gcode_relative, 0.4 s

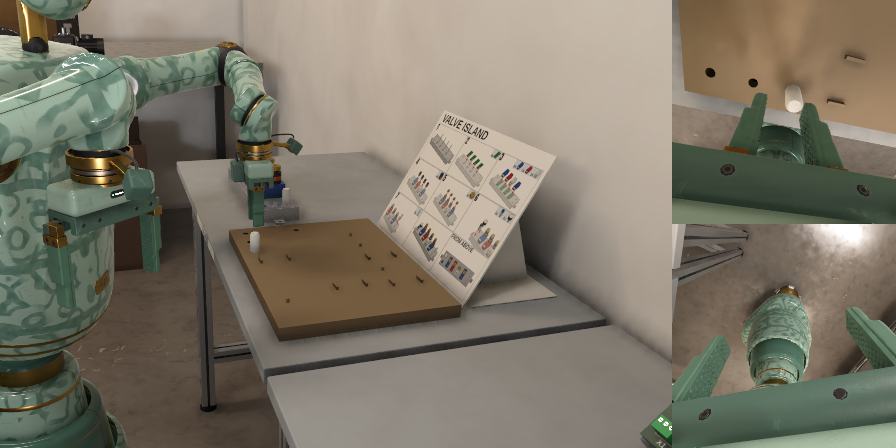R 311 -341 182, 0 0 -100, -50 -86 0, 110. L 383 216 67, 0 1 -100, 37 -93 -1, 33. Base. Camera 607 -1057 520, -5 94 -34, 100 6 3

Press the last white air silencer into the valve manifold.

T2 G91 G1 X-1.4 Y-10.9 Z-0.2
